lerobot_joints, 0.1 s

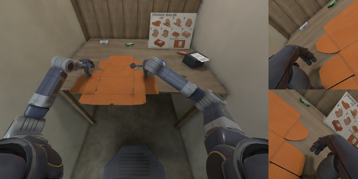R joints 24 69 -70 88 23 -78 57, 634 -80 26, 28 0 -96, 96 -3 28, 58, tips 16 10 125, 24 82 125, 6 83 125, -10 40 66, -21 39 59. L joints 54 64 -61 85 44 -61 16, 644 320 25, 28 -1 -96, -96 3 -28, 59, tips 15 -9 124, 24 -83 126, 6 -83 125, -10 -40 66, -21 -39 60. Torso joints 366. Base. Head 0 50. Camera 110 1 443, 64 0 -77, 0 -100 0
{"right_j1.pos": 23.8, "right_j2.pos": 69.2, "right_j3.pos": -70.1, "right_j4.pos": 88.4, "right_j5.pos": 22.7, "right_j6.pos": -77.7, "right_j7.pos": 57.0, "right_grip.pos": 60, "right_thumb_x.pos": 15.5, "right_thumb_y.pos": 9.8, "right_thumb_z.pos": 124.6, "right_index_x.pos": 23.9, "right_index_y.pos": 82.4, "right_index_z.pos": 125.4, "right_middle_x.pos": 6.4, "right_middle_y.pos": 82.8, "right_middle_z.pos": 125.4, "right_ring_x.pos": -9.9, "right_ring_y.pos": 40.0, "right_ring_z.pos": 65.8, "right_little_x.pos": -21.5, "right_little_y.pos": 39.1, "right_little_z.pos": 59.5, "left_j1.pos": 54.3, "left_j2.pos": 63.8, "left_j3.pos": -61.0, "left_j4.pos": 84.9, "left_j5.pos": 44.4, "left_j6.pos": -61.3, "left_j7.pos": 16.3, "left_grip.pos": 62, "left_thumb_x.pos": 15.2, "left_thumb_y.pos": -8.6, "left_thumb_z.pos": 123.6, "left_index_x.pos": 23.8, "left_index_y.pos": -82.6, "left_index_z.pos": 125.6, "left_middle_x.pos": 6.0, "left_middle_y.pos": -82.7, "left_middle_z.pos": 125.4, "left_ring_x.pos": -10.1, "left_ring_y.pos": -40.2, "left_ring_z.pos": 66.0, "left_little_x.pos": -21.4, "left_little_y.pos": -39.3, "left_little_z.pos": 59.9, "t1.pos": 365.6, "forward.pos": 0.0, "left.pos": 0.0, "turn_left.pos": 0.0, "pan.pos": 0.1, "tilt.pos": 49.8}

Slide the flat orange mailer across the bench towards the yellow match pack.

{"right_j1.pos": 24.6, "right_j2.pos": 70.3, "right_j3.pos": -69.8, "right_j4.pos": 88.4, "right_j5.pos": 24.3, "right_j6.pos": -78.0, "right_j7.pos": 55.6, "right_grip.pos": 67, "right_thumb_x.pos": 13.1, "right_thumb_y.pos": 3.9, "right_thumb_z.pos": 123.5, "right_index_x.pos": 23.5, "right_index_y.pos": 82.1, "right_index_z.pos": 125.4, "right_middle_x.pos": 5.7, "right_middle_y.pos": 83.1, "right_middle_z.pos": 125.4, "right_ring_x.pos": -10.8, "right_ring_y.pos": 40.1, "right_ring_z.pos": 66.1, "right_little_x.pos": -20.6, "right_little_y.pos": 39.0, "right_little_z.pos": 59.8, "left_j1.pos": 53.8, "left_j2.pos": 65.3, "left_j3.pos": -60.3, "left_j4.pos": 83.5, "left_j5.pos": 46.0, "left_j6.pos": -62.3, "left_j7.pos": 15.5, "left_grip.pos": 67, "left_thumb_x.pos": 17.2, "left_thumb_y.pos": -3.4, "left_thumb_z.pos": 124.5, "left_index_x.pos": 23.7, "left_index_y.pos": -82.8, "left_index_z.pos": 125.6, "left_middle_x.pos": 6.8, "left_middle_y.pos": -83.4, "left_middle_z.pos": 125.4, "left_ring_x.pos": -10.0, "left_ring_y.pos": -40.2, "left_ring_z.pos": 65.6, "left_little_x.pos": -21.1, "left_little_y.pos": -39.3, "left_little_z.pos": 60.1, "t1.pos": 365.9, "forward.pos": 0.0, "left.pos": 0.0, "turn_left.pos": 0.0, "pan.pos": 0.1, "tilt.pos": 49.8}
